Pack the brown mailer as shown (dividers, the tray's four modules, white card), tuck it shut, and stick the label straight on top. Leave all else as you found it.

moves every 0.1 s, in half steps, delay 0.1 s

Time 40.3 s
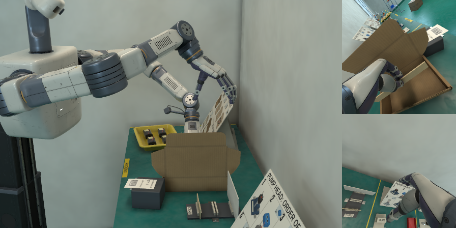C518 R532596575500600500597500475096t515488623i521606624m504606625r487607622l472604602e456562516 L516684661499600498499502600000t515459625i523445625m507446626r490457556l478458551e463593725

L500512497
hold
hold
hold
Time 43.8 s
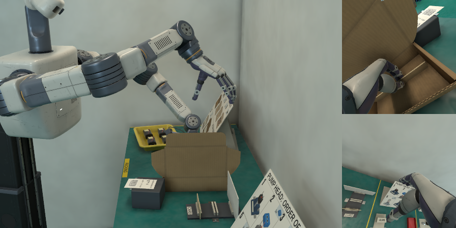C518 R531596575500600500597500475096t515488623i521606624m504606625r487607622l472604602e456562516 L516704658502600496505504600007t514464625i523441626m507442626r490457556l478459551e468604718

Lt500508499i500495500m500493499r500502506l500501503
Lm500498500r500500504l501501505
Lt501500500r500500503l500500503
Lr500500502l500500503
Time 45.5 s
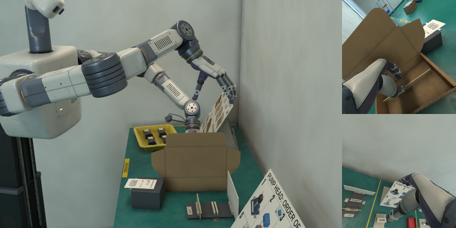C518 R531596575500600500597500475096t515488623i521606624m504606625r487607622l472604602e456562516 L516689658502600496505504600020t515470624i523436626m507435626r490460566l479461560e465597723

L500454500500486500500t500504500i500496500m500497500e488468516
L500406500501472501500
L500388500501468501500
L497388500501468501500
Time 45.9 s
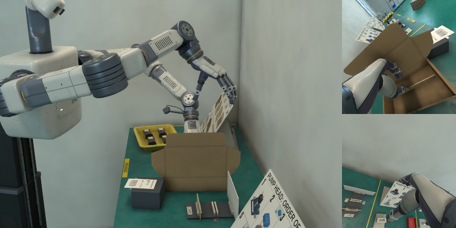C518 R531596575500600500597500475096t515488623i521606624m504606625r487607622l472604602e456563516 L516673658502600497488503599027t515474624i523432626m507432626r490460566l479461560e459588728

L499390499500468500500
L503392497500466500500
L504400493500466503500
L502408486500466503500
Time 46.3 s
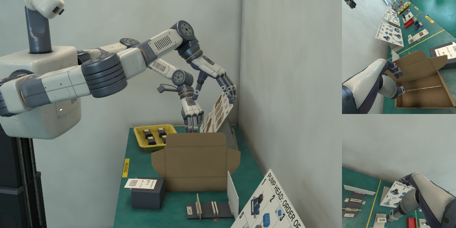C518 R531596575500600500597500475096t515488623i521606624m504606625r487607622l472604602e456563516 L516652657503600498467503594028t515474624i523432626m507432626r490460566l479461560e451584733

L502418472501466501500e497480500
L503432456501468501500e512474492
L506450438500468503500
L508468423500466503500
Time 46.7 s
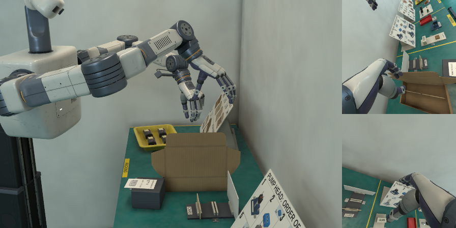C518 R531596575500600500597500475096t515488623i521606624m504606625r487607622l472604602e456562516 L517635650502600499444502583028t515474624i523432626m507432626r490460566l479461560e450580734

L509488410500466500500
L506506402500466500500
L505524406499466501500
L507540416499466501500
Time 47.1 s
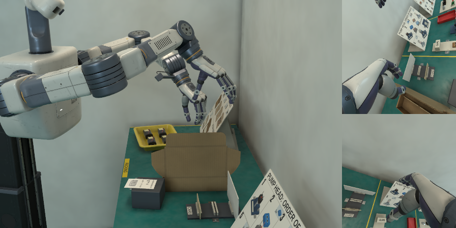C518 R531596575500600500597500475096t515488623i521606624m504606625r487607622l472604602e456563516 L519635628501600500423501564028t515474624i523432626m507432626r490460566l479461560e468574720

L506558429500466500500
L505572439500466500500
L504584446500466500500e555534426
L504594452500466500500e550546423
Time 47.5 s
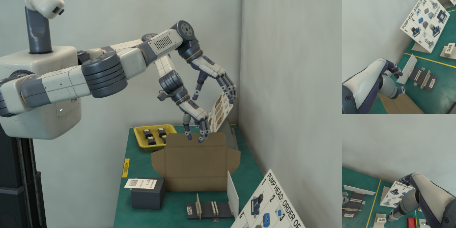C518 R531596575500600500597500475096t515488623i521606624m504606625r487607622l472604602e456563516 L520647615501600501411500545028t515474624i523432626m507432626r490460566l479461560e479576707

L503600456499466499500e543554425
L503600459497468500500e533562424
L503598459499468501500e525568423
L503600459500466500500e520570417
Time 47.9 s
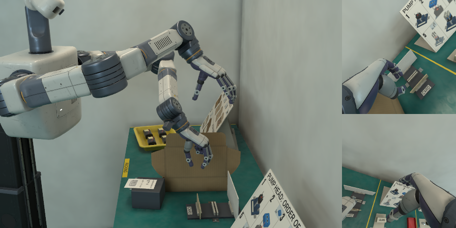C518 R531595575500600500597500475096t515488623i521606624m504606625r487607622l472604602e456562516 L521669605500600500402500522028t515474624i523432626m507432626r490460566l479461560e489588690

L503592462500470500500e511566423
L502580466500474500500e503562435
L501554476500482500500e500542453
L500530489500490500500
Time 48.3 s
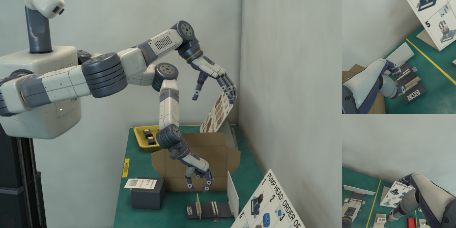C518 R531596575500600500597500475096t515488623i521606624m504606625r487607622l472604602e456562516 L521689597499600500400499499028t515474624i523432626m507432626r490460566l479461560e492604672

L500512497
hold
hold
hold
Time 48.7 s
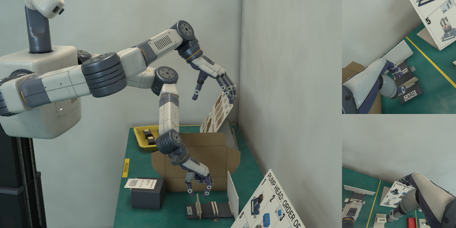C518 R531595575500600500597500475096t515488623i521606624m504606625r487607622l472604602e456562516 L521691596499600500400499497028t515474624i523432626m507432626r490460566l479461560e492605670

L501518499500500497500t500495500i500506500m500506500
L504536498
L503542497t500495500i500506500m500506500
L501536499t500496500i500506500m500506500
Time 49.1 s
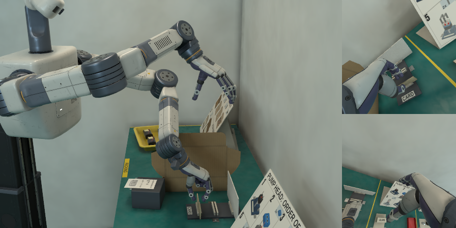C518 R531596575500600500597500475096t515488623i521606624m504606625r487607622l472604602e456562516 L522697596500600500400500497018t515470624i523437626m507438626r490460566l479461560e491610669

L501534499t500496500i500506500m500506500
L500530500t500496500i500506499m500506499e497512489
L500518500t500496500i500506499m500506499
Lt500496500i500505500m500506500
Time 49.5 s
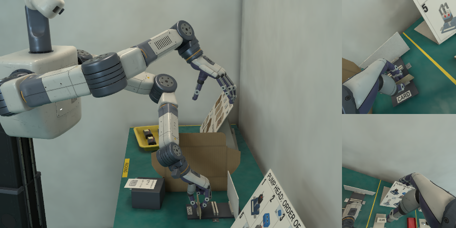C518 R531595575500600500597500475096t515488623i521606624m504606625r487607622l472604602e456562516 L522703596500600500400500497006t515465624i523444625m507445625r490460566l479461560e490612667

Lt500496500i500504500
Lt500496500i500504500
Lt500498499i500501499m499502498
Lt500493498i499502499m499504498r500499499l500500498
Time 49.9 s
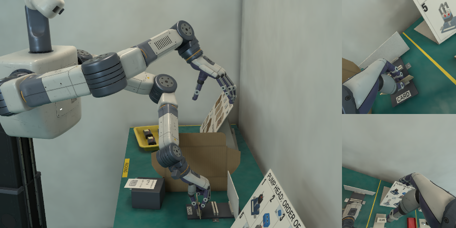C518 R531596575500600500597500475096t515488623i521606624m504606625r487607622l472604602e457562516 L522703596500600500400500497001t515463625i524448626m507448626r490460566l479461560e490613667

Lt501489496i499504498m499506497r500500497l501500497
Lt501489496
Lt501489496i499505498m500507497r500500497l501499497
Lr500500497
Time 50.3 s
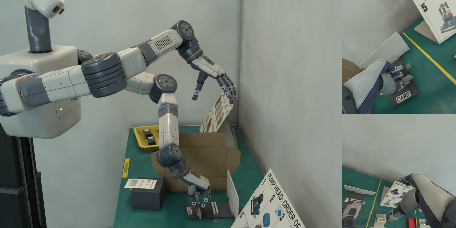C518 R531596575500600500597500475096t515488623i521606624m504606625r487607622l472604602e456562516 L522703596500600500400500498000t515462624i524448625m506448626r490460563l479461557e490613667

Lr500500497l501500498
Lr500500497l500500498
L500494500
L501468501500502500500r500499497l500500498
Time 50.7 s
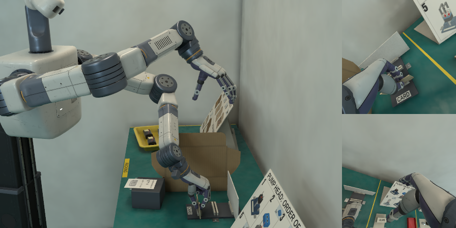C518 R531596575500600500597500475096t515488623i521606624m504606625r487607622l472604602e456562516 L522703596500600500400500498000t515462624i524448625m507448626r490460560l479460554e490613667

L505438507500506500500
L516416521500526500500l500499498e511432556
L528404534500548500500r499499498e504416581
L534398543501558501500e494410592
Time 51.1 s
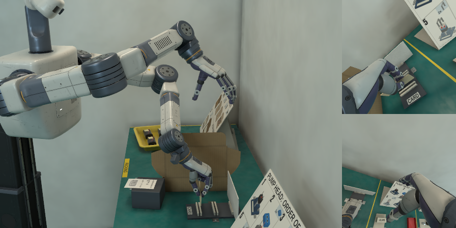C518 R531596575500600500597500475096t515488623i521606624m504606625r487607622l472604602e456562516 L525685600501600500402501517000t515462624i524448625m507449626r490459557l479460552e491599678

L533400544500560503500e485412584
Re500500500 L534396545499560501500r500498499l500499499e477408577
L531402543499558501500e475410559
L531410537500552500500e475420545
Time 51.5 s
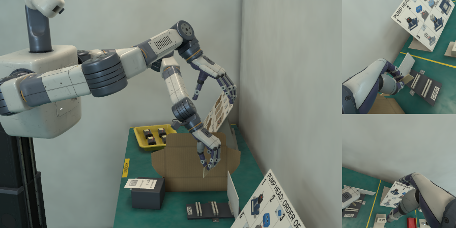C518 R531596575500600500597500475096t515488623i521606624m504606625r487607622l472604602e457562516 L531666608500600500416500554000t515462624i524448625m507449626r490458556l478459551e488585692

L528422532500544500500e477442533
L527430530500540500500e480470530
L527432533500542500500e480502536
L524432536500544503500e483530536
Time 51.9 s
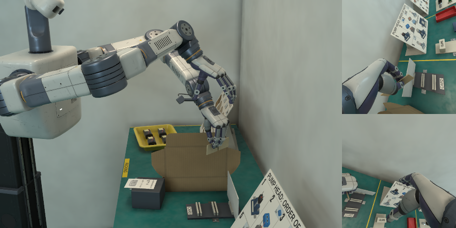C518 R531595575500600500597500475096t515488623i521606624m504606625r487607622l472604602e456562516 L538647616501600500442500581000t515462624i524448625m507449626r490457556l478458551e482573702

L521434544500548503500e486536530
L522436559500554500500
L518444572500558500500
L514456584500560500500
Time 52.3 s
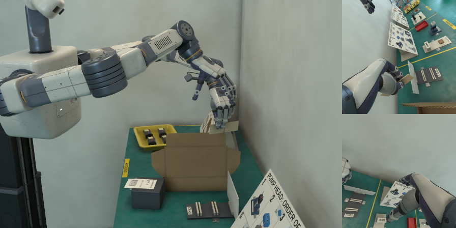C518 R531596575500600500597500475096t515488623i521606624m504606625r487607622l472604602e456562516 L543633629500600500477500597000t515462624i524448625m507449626r490457556l478458551e480579708

L509472593500560500500
L504488602501560501500e503508497
L498506602501560501500e508504491
L494522592501560501500t501490497m499507496
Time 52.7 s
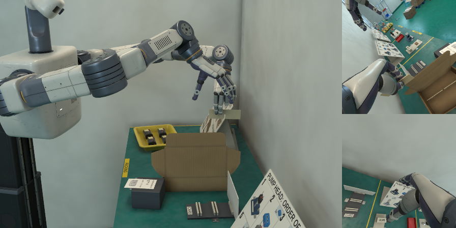C518 R531595575500600500597500475096t515488623i521606624m504606625r487607622l472604602e456562516 L544629648500600499517501599000t515462624i524448625m507449626r490457556l478458551e479581708

L486538577501560501500
L478556562504560501500
L473572543504560501500e513518480
L467586527503560500500e511520483
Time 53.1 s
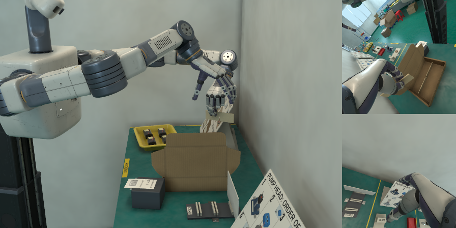C518 R531595575500600500597500475096t515488623i521606624m504606625r487607622l472604602e456562516 L539640664500600499563501578000t516462624i524448625m507449625r490457556l478458551e482585705

L464596513503560500500e509526481
L459604506503560500500
L458608502503560500500
L457608499501560501500
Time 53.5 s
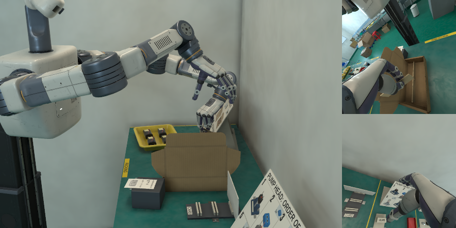C518 R531596575500600500597500475096t515488623i521606624m504606625r487607622l472604602e457562516 L530663666500600500591500542000t516462624i524448625m507449625r490457556l478458551e483593701

L460604499500556500500e505534480
L463594499500550500500e504532481
L469574501500542500500e501534487
L480546501500526500500
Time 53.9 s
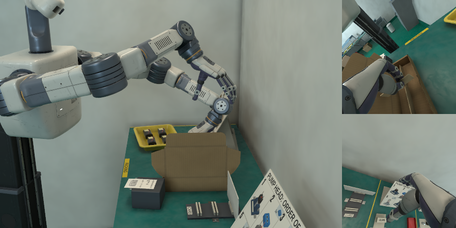C518 R531596575500600500597500475096t515488623i521606624m504606625r487607622l472604602e456562516 L522683666500600500600500505000t516462624i524448625m507449625r490457556l478458551e484601697

L492522500500512500500
L497508500
hold
L500500500500500500500
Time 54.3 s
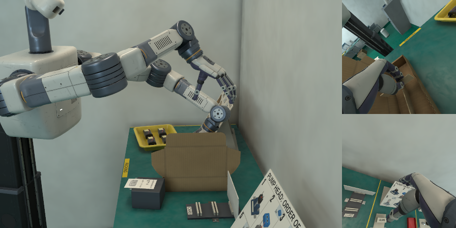C518 R531596575500600500597500475096t515488623i521606624m504606625r487607622l472604602e456562516 L521686666500600500600500499000t516462624i524448625m507449625r490457556l478458551e484602697

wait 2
L498514493496504502500
L497530486492506503500
L497534486493506505500
L498530493
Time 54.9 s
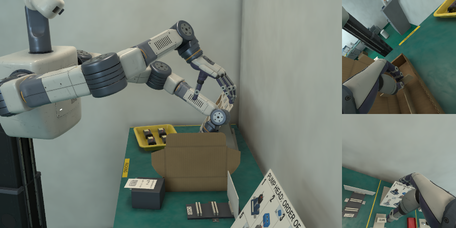C518 R531596575500600500597500475096t515488623i521606624m504606625r487607622l472604602e456562516 L520691664497600496600503496000t516462624i524448625m507449625r490457556l478458551e485606694

L500518497
L500506500
Li499504499
hold
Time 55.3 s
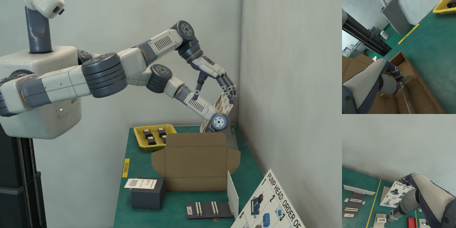C518 R531595575500600500597500475096t515488623i521606624m504606625r487607622l472604602e456562516 L520694664497600496600503495000t516462624i524448625m507449625r490457556l478458551e485607692

hold
L500506500
L500510500
L500510500
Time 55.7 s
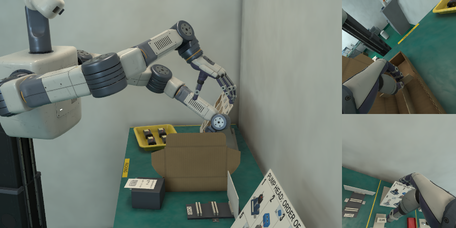C518 R531596575500600500597500475096t515488623i521606624m504606625r487607622l472604602e456562516 L520694664497600496600503495000t516462624i524448625m507449625r490457556l478458551e485608692

L500510500
L500512500
L500512500
L500512500
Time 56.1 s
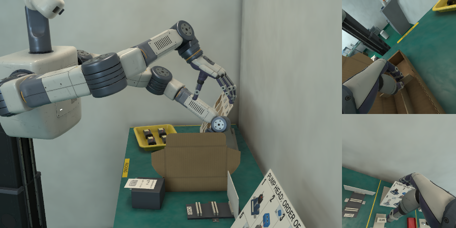C518 R531596575500600500597500475096t515488623i521606624m504606625r487607622l472604602e456562516 L521697663497600496600503495000t516462624i524448625m507449625r490457556l478458551e485609691

L500510500
L500510500
L500512500
L500512500
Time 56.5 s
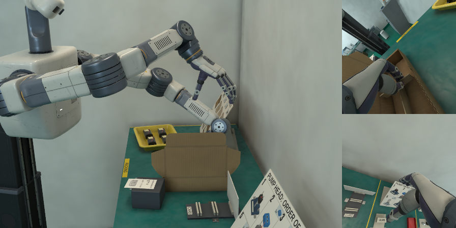C518 R531596575500600500597500475096t515488623i521606624m504606625r487607622l472604602e456562516 L521700664497600496600503495000t516462624i524448625m507449625r490457556l478458551e485611689

L500510500
L500510500499500499500
L500512500
L501512501
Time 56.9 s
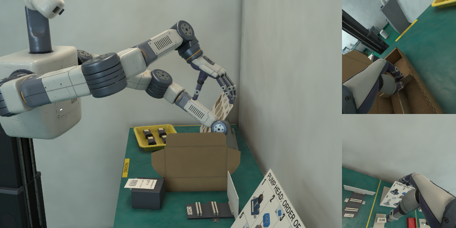C518 R531596575500600500597500475096t515488623i521606624m504606625r487607622l472604602e456562516 L521702663498600495600502495000t516462624i524448625m507449625r490457556l478458551e485613689

L500510500
L500510500
L500510500
L500506500
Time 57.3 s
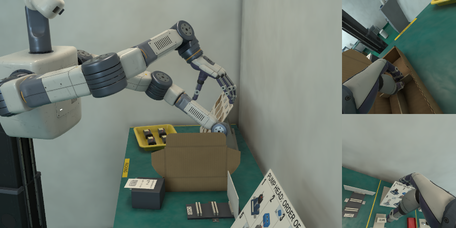C518 R531596575500600500597500475096t515488623i521606624m504606625r487607622l472604602e456562516 L521704664498600495600502496000t516462624i524448625m507449625r490457556l478458551e485614687

hold
L500502500
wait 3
Lt500495498i500502499m499503498
Lt501500500i500501500m500501500
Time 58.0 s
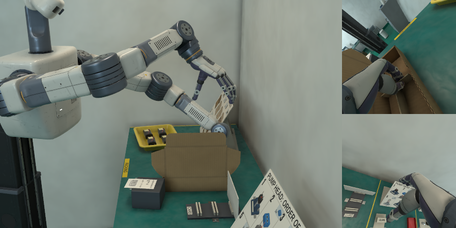C518 R531596575500600500597500475096t515488623i521606624m504606625r487607622l472604602e456562516 L521704663498600495600502495000t516462624i524448625m507449625r490457556l478458551e485614687

Lt500502500i500498500m500498500
Lt500504500i500496500m500496500
Lt499510500i500489501m501486500r500501502l500501501
Lt499510500i500489500m500487500r500503503l501503503
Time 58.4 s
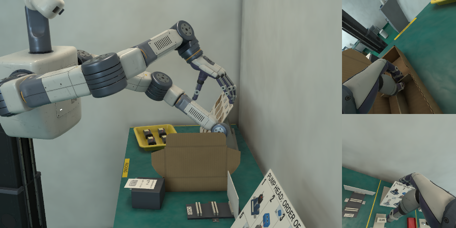C518 R531596575500600500597500475096t515488623i521606624m504606625r487607622l472604602e456562516 L521705664498600495600502495008t516467624i524443626m507444625r490457556l478459551e485614687

Lt499504500m499491500r500502506l501502505
Li500497499r500501504
Lt500498500m499500500r500500503
Lr500500502l500499503
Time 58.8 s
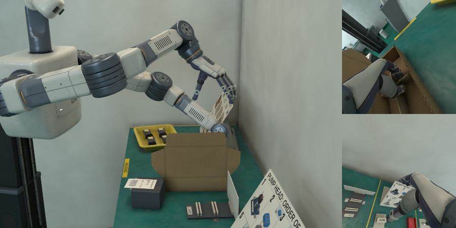C518 R531596575500600500597500475096t515488623i521606624m504606625r487607622l472604602e456562516 L521705663498600495600502495021t515471624i524436625m506435625r490459561l479461555e485614687

L500492500r500500502
L500480500r500500502l500500503
L500468500r500500502e503476514
L500460500r500500502e503470517
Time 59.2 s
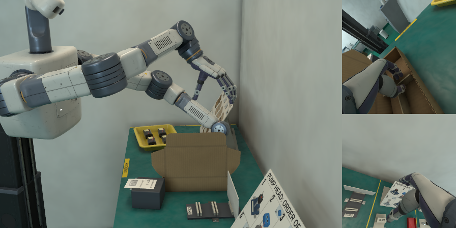C518 R531595575500600500597500475096t515488623i521606624m504606625r487607622l472604602e457562516 L521701663498600495600502495021t515471624i524436625m506435625r490459564l478460559e485611689

L501456501r500500502
L500454500
L500460500
L500476500
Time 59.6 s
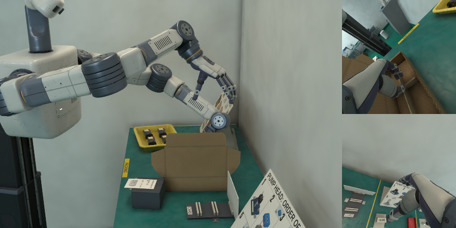C518 R531596575500600500597500475096t515488623i521606624m504606625r487607622l472604602e457562516 L521691663498600495600502495021t515471624i524436625m506435625r490459566l478460559e485606694

L500488500
hold
hold
hold
hold
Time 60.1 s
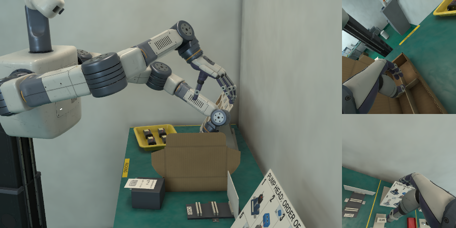C518 R531596575500600500597500475096t515488623i521606624m504606625r487607622l472604602e457562516 L521690663498600495600502495021t515471624i524436625m506435625r490459566l478460559e485605694

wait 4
L500468500
L500436500
L501422501e499458524
L500424500e497460521
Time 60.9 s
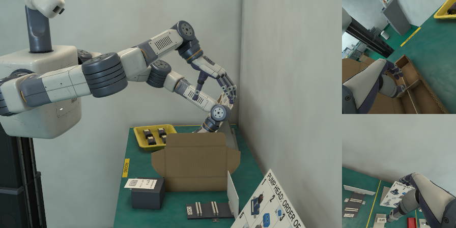C518 R531596575500600500597500475096t515488623i521606624m504606625r487607622l472604602e456562516 L521681663498600495600502495021t515471624i524436625m506435625r490459566l478460559e484599698

L500424500e495466520
L500430500e496468516
L500460500
L500488500
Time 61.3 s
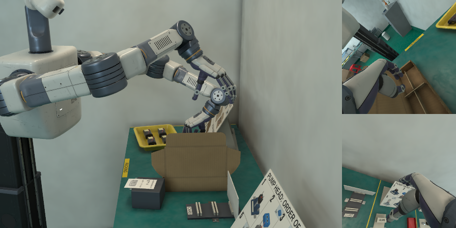C518 R531596575500600500597500475096t515488623i521606624m504606625r487607622l472604602e456562516 L521666663498600495600502495021t515471624i524436625m506435625r490459566l478460559e483593702

hold
hold
B500501501
B498507509
B495518524
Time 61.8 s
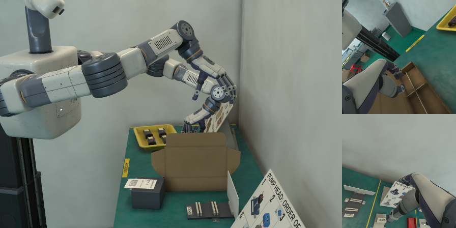C518 R532596576500600500597500475096t515488623i521606624m504606625r487607622l472604602e457562518 L521665664498600495600502496021t515471624i524436625m506435625r490459566l478460559e482593704

B491532540
B489543553
B489550562
B490554567
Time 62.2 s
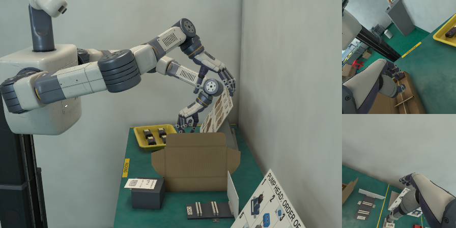C518 R534596612500600501599500488096t515488623i521606624m504606625r487607622l472604602e470563549 L512665698498600495600502509021t515471624i524436625m506435625r490459566l478460559e466593737

B494553565
B497547560
B499539552
B501529538
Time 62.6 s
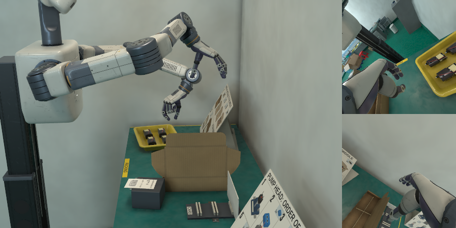C518 R533596666500600500600500508096t515488623i521606624m504606625r487607622l472604602e482562589 L494665746500600494596502528021t515471624i524436625m506435625r490459566l478460559e444593772

B501517522
hold
hold
hold
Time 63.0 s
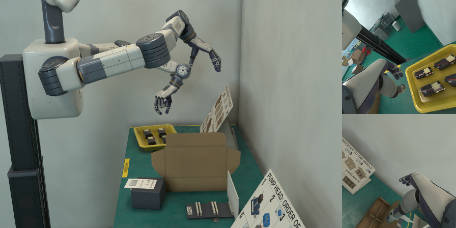C518 R531596682500600499599500513096t515488623i521606624m504606625r487607622l472604602e484562597 L488665759500600494594502534021t515471624i524436625m506435625r490459566l478460559e439593779

hold
hold
hold
hold
